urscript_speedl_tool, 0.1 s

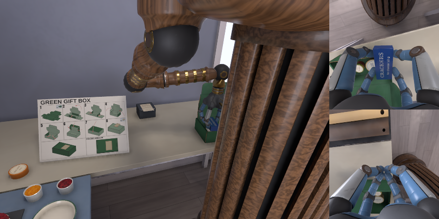R 647 492 1002, 0 100 0, -52 0 -85, 6, tips 0 -13 179, 13 0 179, 0 13 179, -13 0 179. L 281 496 875, -1 100 0, -64 -1 -77, 66, tips 0 43 178, 45 -3 178, 3 -43 177, -42 3 177. Base. Camera 632, 2 44 90, 100 -4 0

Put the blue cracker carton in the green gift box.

speedl(in_tool([0.000, 0.000, 0.000, 0.00, 0.00, 0.00]), a=5) # right
rq_move(250) # right
set_thumb([0.000, 0.000, 0.000]) # right
set_index([0.000, 0.000, 0.000]) # right
set_middle([0.000, 0.000, 0.000]) # right
set_ring([0.000, 0.000, 0.000]) # right
speedl(in_tool([0.035, -0.177, 0.016, 0.00, 0.00, -0.14]), a=5) # left
rq_move(188) # left
set_thumb([0.000, 0.000, 0.000]) # left
set_index([0.000, 0.000, 0.000]) # left
set_middle([0.000, 0.000, 0.000]) # left
set_ring([0.000, 0.000, 0.000]) # left
set_base([0.000, 0.000, 0.00])
